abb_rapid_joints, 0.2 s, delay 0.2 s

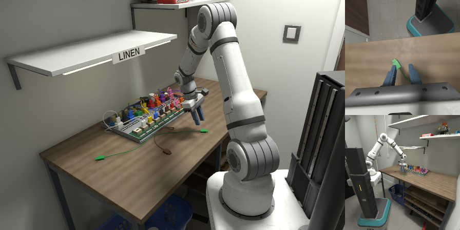R joints 71 31 108 -19 53 -21, 155 -462 79, -31 8 -95, 58 81 -12, 31. Torso joints 471. Base. Camera 268 553 651, 1 -88 -47, -100 1 -4
MoveAbsJ [71.2,30.8,108.4,-19.4,53.1,-21.3], vmax, fine, tool0;
g_MoveTo 30.7;
Set_torso [471.2];
Set_base [0.0,0.0,0.0];

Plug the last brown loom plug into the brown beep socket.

MoveAbsJ [67.2,29.0,113.8,-19.1,56.3,17.0], vmax, fine, tool0;
